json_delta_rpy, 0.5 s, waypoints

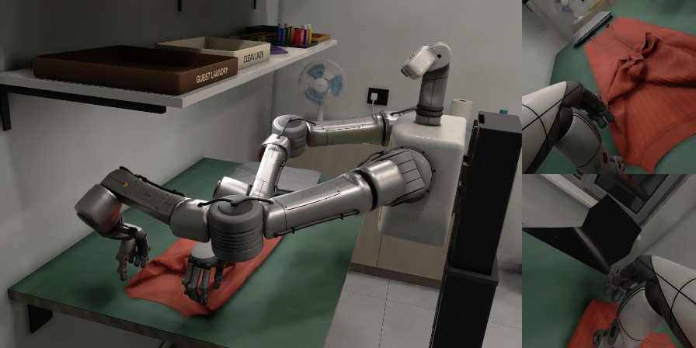R 456 396 52, -1 0 -100, 10 100 0, 52, tips 13 17 134, 25 85 135, 6 85 135, -11 86 132. L 671 398 55, 0 -1 -100, -6 100 -1, 52, tips 13 -16 134, 25 -85 135, 7 -85 135, -11 -86 131. Base. Camera -5 1339 720, 33 -88 -33, -93 -37 6

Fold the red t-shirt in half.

{"right": {"position": {"x": 5.0, "y": 14.9, "z": 1.0}, "rotation": {"roll": 0.2, "pitch": -0.3, "yaw": 1.5}, "thumb": {"thumb_x": -0.2, "thumb_y": -0.2, "thumb_z": 0.0}, "index": {"index_x": 0.0, "index_y": -0.2, "index_z": 0.0}, "middle": {"middle_x": 0.0, "middle_y": -0.1, "middle_z": 0.0}, "ring": {"ring_x": 0.0, "ring_y": 0.2, "ring_z": 0.0}}, "left": {"position": {"x": 1.6, "y": 2.3, "z": -1.4}, "rotation": {"roll": 0.0, "pitch": 0.4, "yaw": -1.6}, "grip": 0.50, "thumb": {"thumb_x": -0.1, "thumb_y": -0.2, "thumb_z": 0.0}, "index": {"index_x": 0.0, "index_y": -0.2, "index_z": 0.0}, "middle": {"middle_x": 0.0, "middle_y": -0.3, "middle_z": 0.0}, "ring": {"ring_x": 0.0, "ring_y": 0.2, "ring_z": 0.0}}, "base": {"forward": -0.2, "left": 0.0, "turn_left": 0.0}}
